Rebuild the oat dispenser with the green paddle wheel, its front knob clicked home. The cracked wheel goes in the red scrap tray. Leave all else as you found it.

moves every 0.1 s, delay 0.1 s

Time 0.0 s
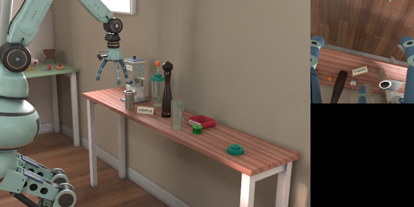C515 R451603735501600501466500594142t500418647i571541647m429541647e392486702

hold
B503498506
B511492520
B520485537
B528480551
B532478558
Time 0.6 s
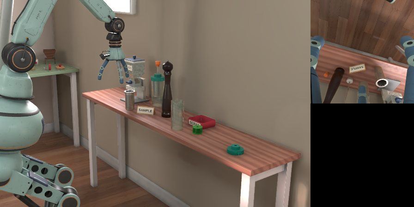C515 R454603740501600501459500591142t500418647i571541647m429541647e396486702

B533478558
B528481550
B520486537
B509494518
hold
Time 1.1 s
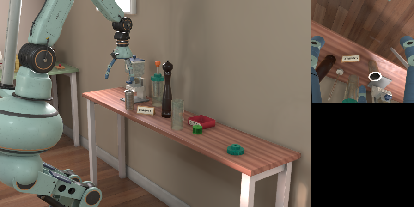C515 R461603753500600501443500582142t500418647i571541647m429541647e411486705

hold
hold
hold
hold
hold
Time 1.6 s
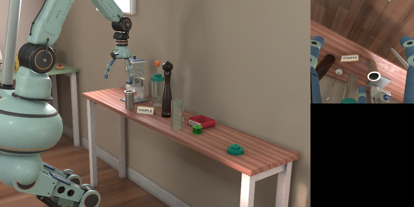C515 R460603753501600501443500582142t500418647i571541647m429541647e411486706

R498501508504507499500t500508500i493496500m507496500
R497503516509515498500t500512500i490494500m510494500
R495505523513521497500t500511500i490495500m510495500
R493506528515525497500t500508499i491495499m509495499
R493505530516527499500t500506500i491495500m509495500
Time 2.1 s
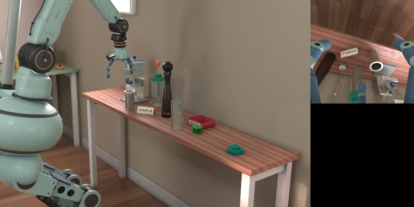C515 R459604761506599514465488593123t500430647i560535647m440535647e410486705

R494505531516528500500t500505500i491494500m509494500
R494506530516528501500t500506500i490494500m510494500
R493507532517528502500t500507500i490494500m510494500
R493507532517527503500t500508500i490494500m510494500
R492506532517527503500t500508500i490494500m510494500
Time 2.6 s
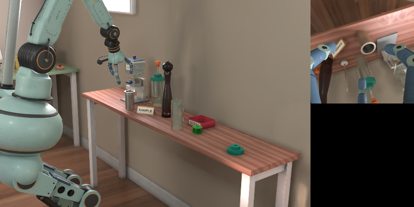C515 R456608779519591538516460590094t500440647i545526647m454526647e409486708

R492506533517527504500t500508500i490494500m510494500
R492506534518527505500t500508500i489494500m511494500
R492506534518526505500t500508500i490495500m510495500
R491506535519525505500t500511500i495497500m505497500
R492507534519524505500t500512500i497498500m503498500
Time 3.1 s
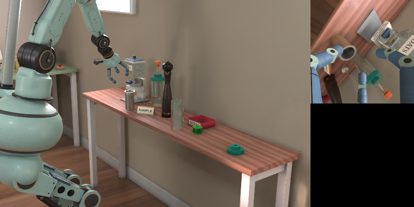C515 R452611798534578552558439553062t500453647i531518647m469518647e410491718

R493508534520525505500t500512500
R494508532521524505500t500505498i490494497m510494497
R495510531522524505500t500504500i499500500m501500500
R496510529522523504500i501501500m499501500
R497512526522522504500
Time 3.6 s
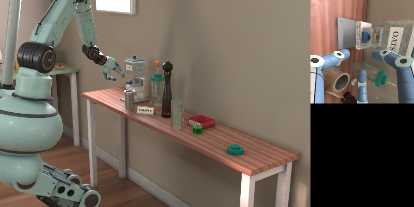C515 R450615816554560559577436495046t500466646i525515646m475515646e408501734

R500514522523522503500
R502515518522521502500
R504515511518518501500
R506513504513513501500
R504507501507507500500
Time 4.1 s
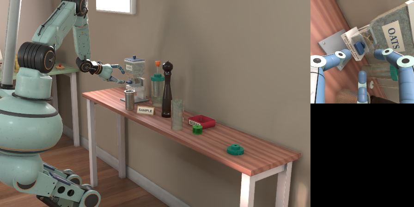C515 R452622825573541554568452445049t500467647i528517646m472517646e404518751

hold
R500500500
hold
Rt500497500i492495500m497501500
Ri493496502
Ri493496502
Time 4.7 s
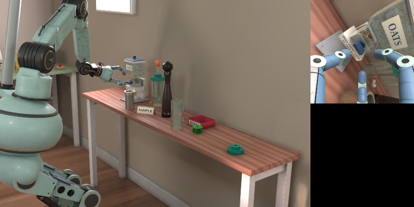C515 R452623825576539553565454440049t500467647i527516647m471517646e404522753

Ri493496501
Ri491495500
Ri490494499
Ri490494498
Ri491494497
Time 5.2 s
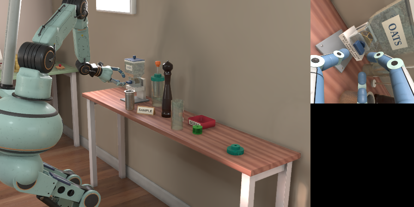C515 R452623825576539553565454440043t500464647i515509648m469518646e404521753

hold
hold
R506503508501500499500
R512506516502500497500i499500500
R514507517502500497500
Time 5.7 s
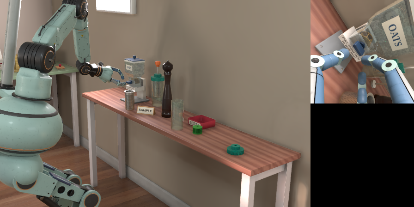C515 R453623826576538553565454440036t500464647i506503645m469518646e404523754

R514504515502499498500
R513502512
R512501509
R507500506
hold
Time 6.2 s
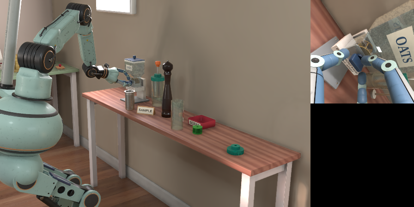C515 R461625834577534554564453439036t500464647i506503646m469518646e408530756

hold
hold
Rt500505500i498499501m504498500
hold
Rt500505500m504498500
Rt500506500m504498500
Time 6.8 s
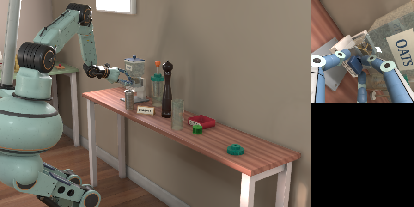C515 R461625835577534554564453439031t500468647i505503647m471516646e408530756

Rt500505500m504498500
Rt500506500m504498500
Rt500501500m501500500
Rt500511496i487493492m513492495
Rt500521490i476486480m526485486
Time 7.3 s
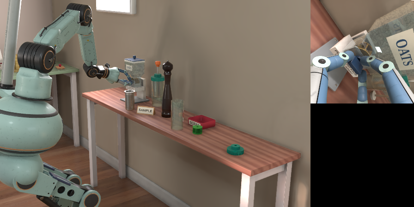C515 R461625834577534554564453439024t500474647i503502646m474515647e408530756

Rt500527485i471483471m534480478
Rt500526486i479488479m532479479
hold
Rm531478479
hold
Rt500523488i483490483m528479481
R499500499t500517492i488493490m521482487
R495500496
R491500493t500520490i485492487m524480484
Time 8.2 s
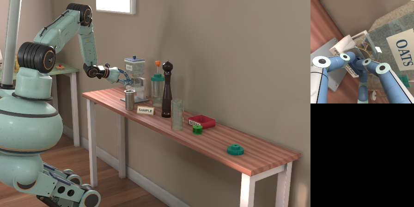C515 R461625834577534554564453439022t500476646i495497642m477516646e408530756

R487499491498500502500t500523489i482490483m527478482
R483498488497500504500t500525487i479488479m529476479
R482498487495500506500t500525486
R482499487494500508500i480489479
R482499488493500509500m528475479
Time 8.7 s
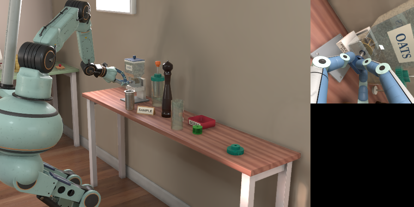C515 R457625831574541553567454441022t500476646i495497642m478516646e406526755

R483499489494500508500
R491499494496500505500t500523488i483492485m527477481
Rt500518492i489495492m521480487
R501501500
R501501500500501501500
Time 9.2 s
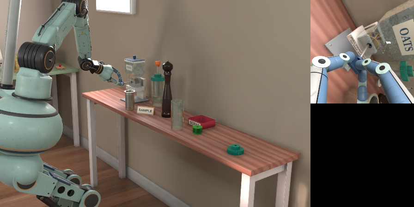C515 R451625827570551550571457444023t500475646i495497641m476514646e404519752

Ri489496492m521480486
hold
R499500499t500517492i492497494m518481488
R492500493t500514494i496500498m514483491
R483503488t500512495i499502500m512485492
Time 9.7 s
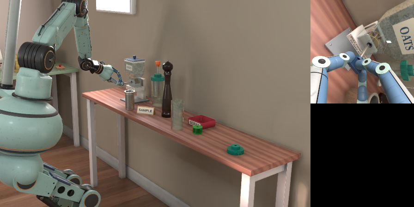C515 R451625827570551549571457444023t500475646i495497641m476514646e404519752

R480511486500500499500t500510496i501503501m510486493
R481522487t500509497i502503502m510488495
R488532491t500508497i502502502m509489495
R493538495
R496534497501500500500t500508497i497496497m509491496
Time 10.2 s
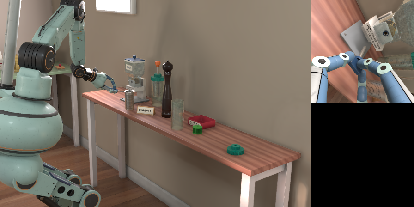C515 R442637821571551549570457444022t500475646i497500643m475514646e401524755

R498526498
R499519499
R499514500i500500499m510489495
R500513500
R500511500
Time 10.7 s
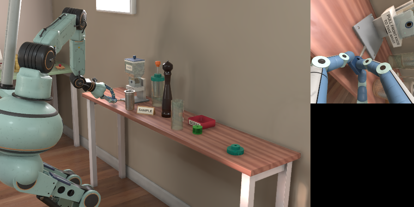C515 R441649820571550550570457443023t500475646i496498642m475514646e401535761

R500507500i497498498m510490496
hold
R500500499t500509497i499499500m510489495
hold
Rt500507497m508492496
Rt500503499m503497499
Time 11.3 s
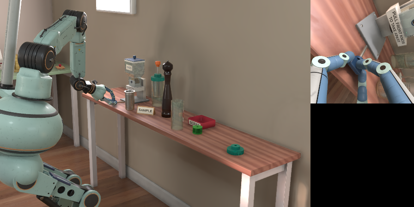C515 R441651820571550550570457443023t500475646i496498642m475514646e401538762

R500499500t500499500i501501500m499501500
Rt500497500i503502500m497501500
R500499500t500495500i505503500m496502500
R500498500t500483500i527516504m485508500
R500497500t500473500i538521505m477513500
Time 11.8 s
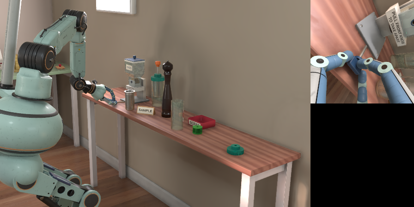C515 R441651820571550550570457443026t500471646i498499642m473516646e401537762

R498490499500500499500t500467500i543525505m470517500
R497482498500499500500t500465500i546526502m467519500
R497477498499496503500t500475500i538522499
R499475498499492507500t500490500m488507499
R500470499498487511500t500495499i511506498m500500499
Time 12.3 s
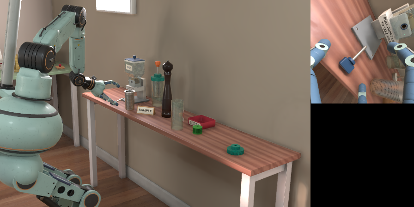C515 R440644820569551551572458446131t500425647i557533649m432539647e401530759

R501466499497483513500
R500462498495481513500
R501460498493479511500t500501500
R502460500491478506500t500501500
R504461502489478502500
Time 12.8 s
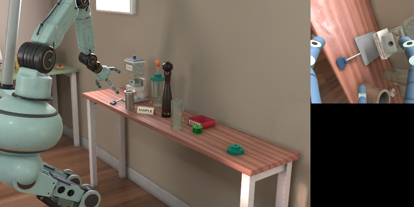C515 R439625819538567564593472475142t500420646i568539647m432539647e409507740

R508464505487479498500
R510469507487481495500
R508477508489486493500
R507485507491491493500
R508488506491493493500
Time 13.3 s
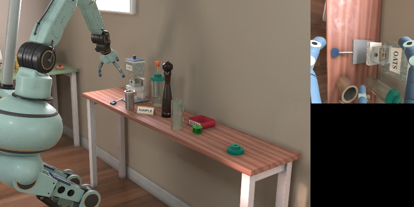C515 R442608821519579557593466515142t500421647i568539647m432539646e409497728

R509488507491493492500
R512487510489492488500
R515486513486492485500
R518486515486493483500
R517489514488495484500
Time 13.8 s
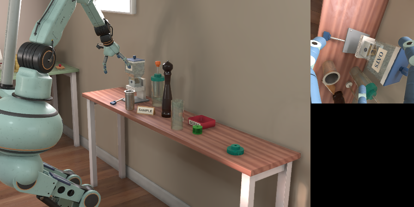C515 R448601825528586543581455536142t500421647i568539647m432539646e407498731

R513492512491498487500
R509495508494499490500
R505498504497499495500
R501499501499500498500
hold
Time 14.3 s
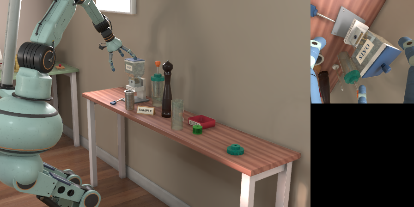C515 R455597830544584531569446548142t500421647i568539647m432539646e406503737

hold
R505504505
R512508509
R515510511
R514510511
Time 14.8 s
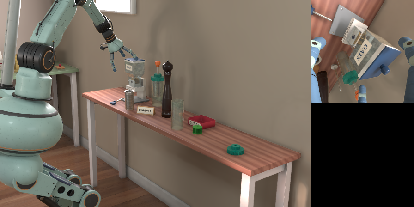C515 R458598832545584531569445548142t500421647i568539647m432539646e407506739

R514510510
R512508508
R507504505
hold
hold
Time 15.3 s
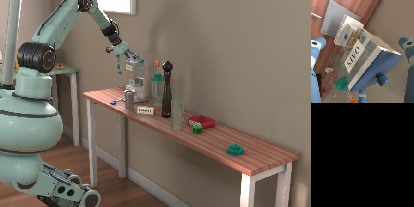C515 R464603837545584531569445548142t500421647i568539647m432539646e410513744

hold
Ri497498500m505497500
Ri489494503m509495502
Ri489494503m509495502
Ri490494502m509495501
Ri493496500m507496500
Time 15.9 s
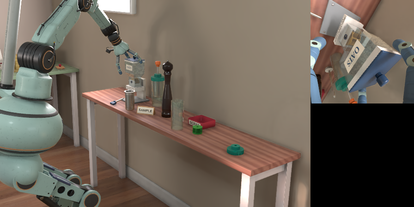C515 R464603837545584531569445548128t500421647i559534649m440535648e410512744

Ri494497500m507496500
Ri494497499m508495500
Ri493497499m510495500
hold
hold
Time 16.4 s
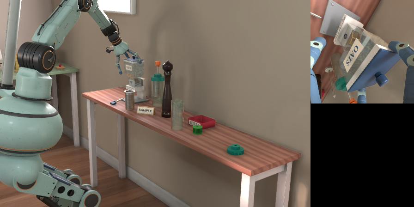C515 R465603837545584531569445548121t500421647i554530648m443531647e410512744

Rm509498501
hold
R500499500
R500489500
R500478500
R499471500
R499469501
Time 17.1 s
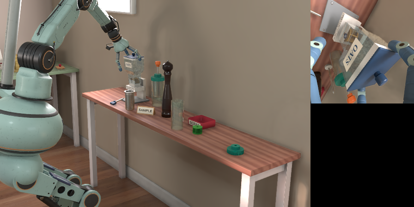C515 R464597837545584531569445548120t500421647i555529648m444530647e410511743

R497470504
R493475508
R483485520
R473498532
R470515535501500499500
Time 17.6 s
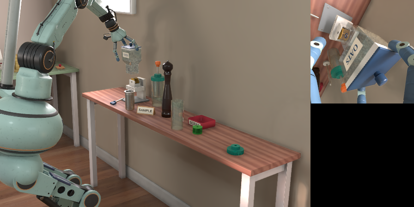C515 R459584843545584531569446548120t500421647i555529648m444530647e407509742

R473527532
R477533528501500498500
R478537526
R479539525501499499500
R481539523
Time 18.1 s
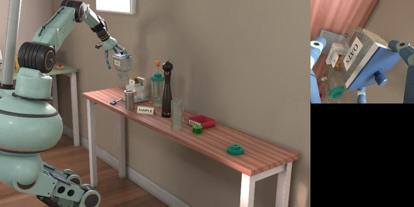C515 R445601860546583531568444548120t500421647i555529648m444530647e401526756

R484538519501500499500
R489535514
R494531508
R498526502
R500518499501499500500
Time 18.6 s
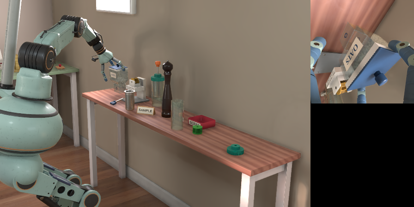C515 R439621868547582532567443547120t500421647i555529648m444530647e397545765

R500511499
R500504500
hold
hold
Ri503502501m497502501
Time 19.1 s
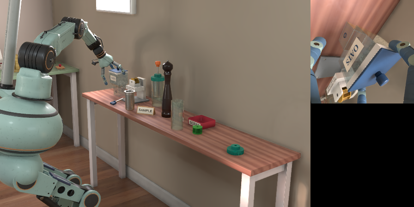C515 R439625868547582533567443547121t500421647i556529647m445531647e397547766

Ri501500502m498501502
Rm499500502
R500501500i500499502m496502501
Ri501501502m493504500
Ri504503500m492504499
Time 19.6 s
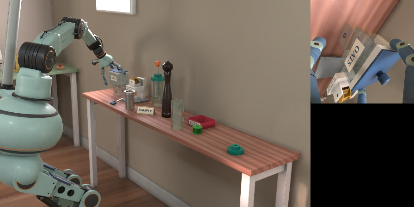C515 R439625868547582533567443547126t500421647i559530650m440533649e397547766

Ri509506498m492505498
Ri510508497m494504498
hold
Ri503504498m498502499
hold
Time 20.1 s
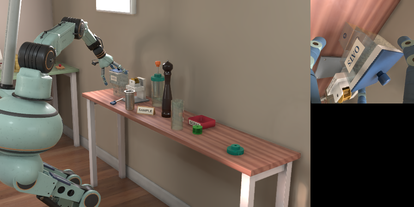C515 R439625868547582533567443547142t500421646i569539647m431539647e397547766

hold
R498489499m500501500
R497477496
R503472492499500501500
R513473489498500502500
R527477484497500504500
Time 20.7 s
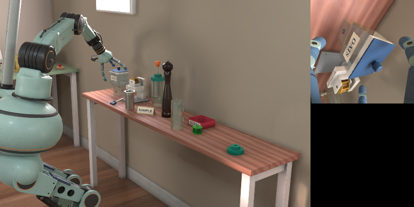C515 R439617866546582533567443548142t500421646i569540647m430540647e397540764

R537483479496501506500
R540487472495501507500
R537491466495500507500
R530495462495500506500
R524499462496500506500
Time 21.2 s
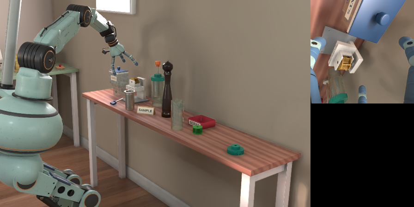C515 R457608852538589527573454551142t500421646i569540647m430540647e409530756

R518501468497500505500
R511501477497500503500
R504501488
hold
hold
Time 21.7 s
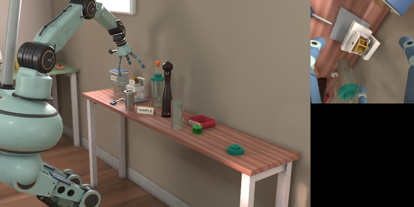C515 R465608837531592522575462554142t500421646i569540647m430540647e414521748

hold
R502510501t500512500i489494500m510494500
R504520502
R505524503t500510500i490495500m509495500
R504524503t500506500i491495500m509495500
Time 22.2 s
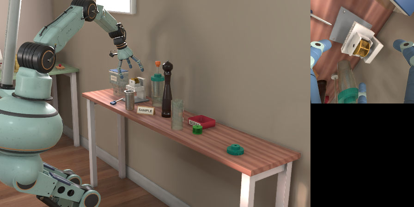C515 R466614838531593522576462553122t500432647i559534647m440535647e415524750

R503521502t500505500i490494500m509495500
R502518502t500504500i490494500m509495500
R502516502t500506500i490494500m509495500
R502513501t500507500i490494500m509495500
R502507501t500508500i490494500m509495500
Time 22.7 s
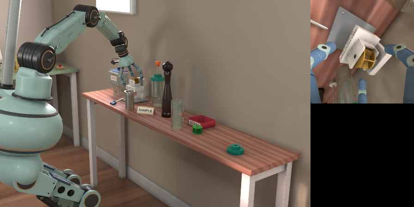C515 R468625839531593521576462553096t500440647i545526647m452528647e417531753

R501503500t500508500i496497500m509494500
R500501500500500501500t500508500i496498500m504497500
Rt500508500i496498500m504497500
Rt500506500i499500500m501500500
Rt500507499i489494497m512493497
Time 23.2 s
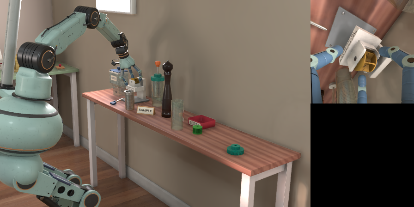C515 R468626839530593522576463553074t500453647i537521647m461522647e417533753

Rt500505500i496498500m504498500
Ri493496503m508495502
Ri493496502m507496502
Ri492495502m508495502
Ri490494500m510494500
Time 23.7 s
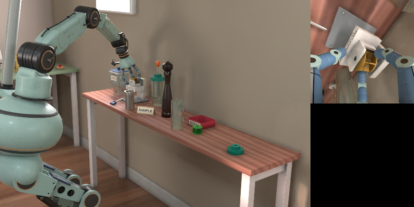C515 R468626839530593522576463553055t500458647i528516648m472516648e417533753

Ri489494499m511494499
Ri489494498m512494498
hold
Rm507496498
Ri497498499m510495497
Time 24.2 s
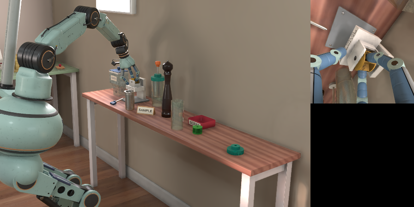C515 R468626839530593522576463553036t500458647i515509647m483510648e417533753

Ri496498498m513493495
Ri494497498m515493494
Ri492497497m516493492
R499500501i491498496
R498492501i489499495m514494492
R498481500
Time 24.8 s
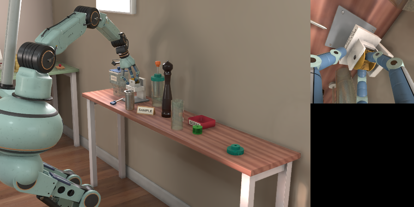C515 R468625839531593521576463553033t500458647i515507647m486507647e417533753

R500474499
R501471497
R505470489500502500500
R511469479500505500500
R516466471500507500500
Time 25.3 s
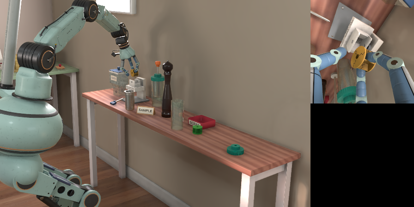C515 R469611836531593521577462552032t500458647i515507647m487504646e416525749

R518465465500508500500
R519465463499508500500
R519464462499508500500
R519465463500508500500
R519464462500508500500
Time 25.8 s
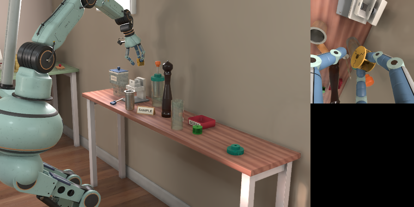C515 R479591816534593517584462540032t500458647i515507647m487504646e417508736

R520465462499509500500
R521467463499509500500
R524469462499508500500
R527473461499508500500
R530478460500509500500
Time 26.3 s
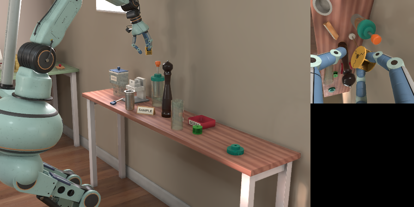C515 R491573795536593511589462526032t500458647i515507647m487504646e417497722

R533482460500509500500
R535486461499509500500
R537491462499509500500
R539496463500509500500
R541500463500509499500
